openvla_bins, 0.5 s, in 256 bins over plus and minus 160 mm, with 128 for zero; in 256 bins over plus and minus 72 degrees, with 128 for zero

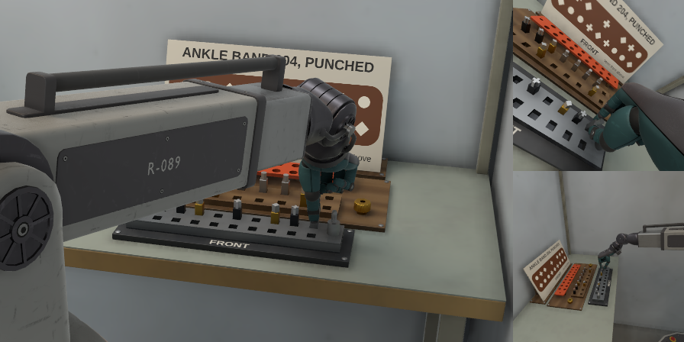R 86 59 1252, -2 90 43, 22 -42 88, 0, tips 15 40 122, 16 62 122, 7 32 71, -8 29 65, -17 31 57. Base. Camera 604, 3 -91 -41

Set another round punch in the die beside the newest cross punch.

127 135 131 128 128 128 1 128 128 128 128 128 128 128 128 128 128 128 128 128 128 128 128 128 128
